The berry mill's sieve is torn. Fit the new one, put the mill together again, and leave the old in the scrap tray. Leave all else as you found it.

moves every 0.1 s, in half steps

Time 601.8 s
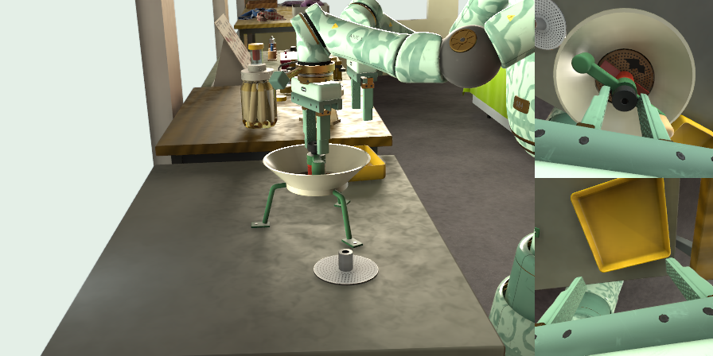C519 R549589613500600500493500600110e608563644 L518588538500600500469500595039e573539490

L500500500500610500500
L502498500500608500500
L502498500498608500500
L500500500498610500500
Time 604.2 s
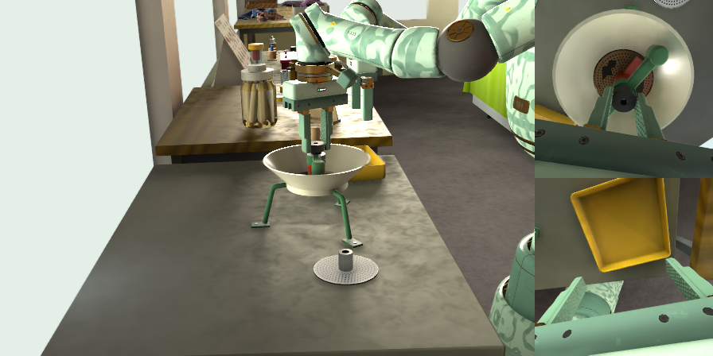C519 R549589613500600500493500600110e608563644 L518588537500600500411500455030e571537488

L502498500500398500500
L502498500502390500500
L502498500502390500500
L502498500500390500500
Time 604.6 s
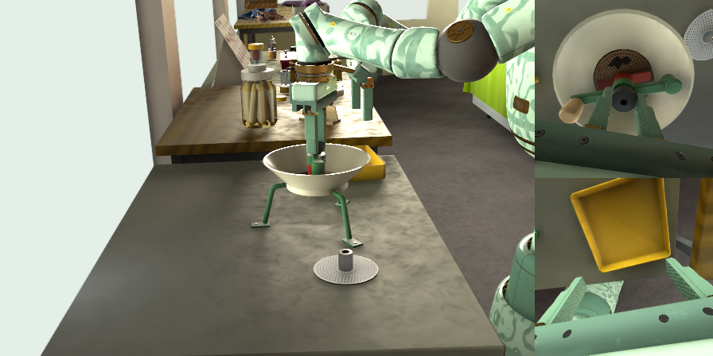C519 R549589613500600500493500600110e608563644 L518588538500600500467500406029e571537489

L502498500500390500500
L500498500502390502500
L500498500500392502500
L500498500500392502500
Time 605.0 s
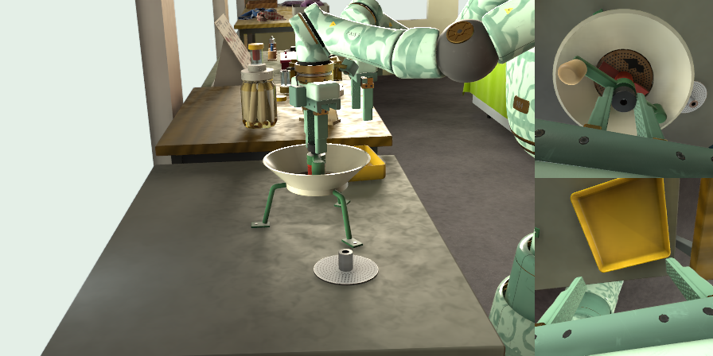C519 R549589613500600500493500600110e608563644 L518588538500600499545499411029e571537489

L500498500502390502500
L500498500500390502500
L502498498500390502500
L502498498502392502500
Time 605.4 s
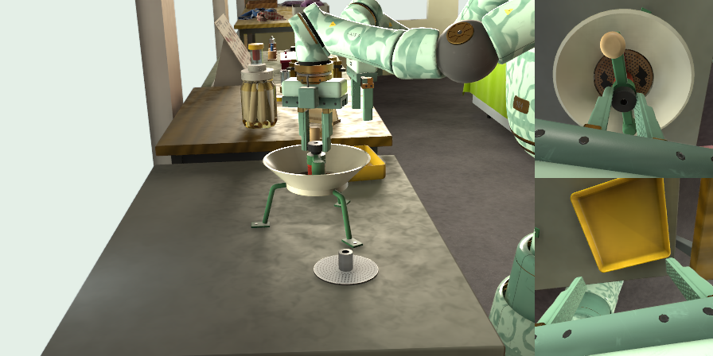C519 R549589613500600500493500600110e608563644 L518588538500600500596499470029e572537489

L502498498500392502500
L502498498500390502500
L502498498500390502500
L502498498500390502500
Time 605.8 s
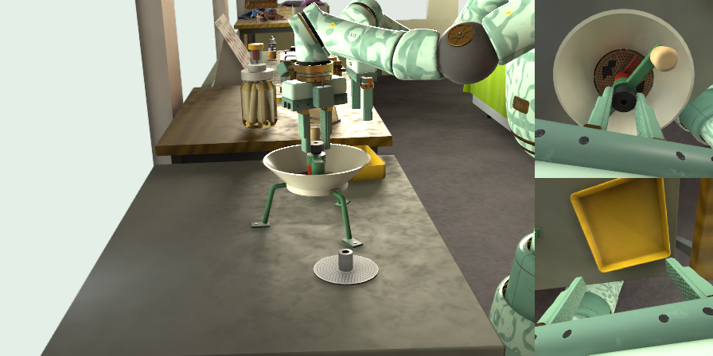C519 R549589613500600500493500600110e608563644 L518588538501600500588499548029e572538490

L502498498500392502500
L502498498500392502500
L502498498500390502500
L502498498500390502500
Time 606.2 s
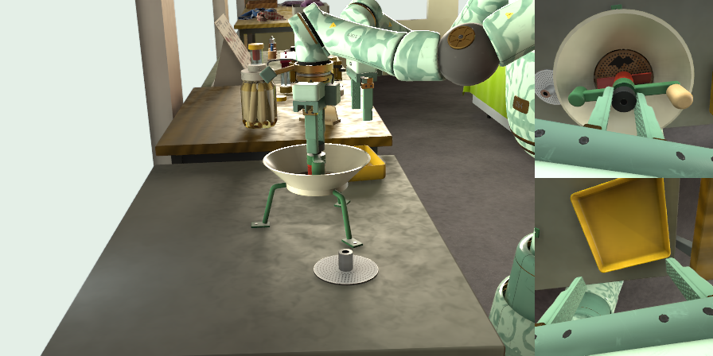C519 R549589613500600500493500600110e608563644 L518588538501600500526500597029e572539490

L502498498498390502500
L502498498498390502500
L502498500500392502500
L502498500500392500500
